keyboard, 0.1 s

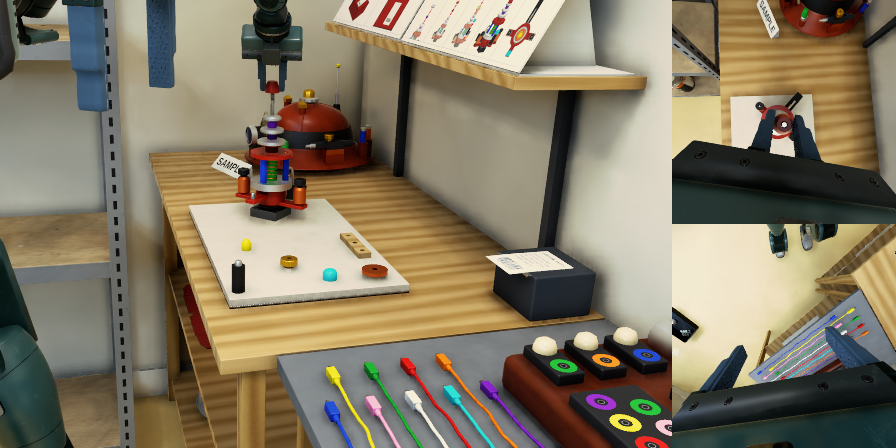R -159 97 614, 0 100 0, 20 0 98, 110. L -114 228 1507, -2 86 50, 100 0 5, 25. Base. Camera 1273, 1 32 95, 100 -4 0

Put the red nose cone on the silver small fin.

L> d1 f10 s1 x9
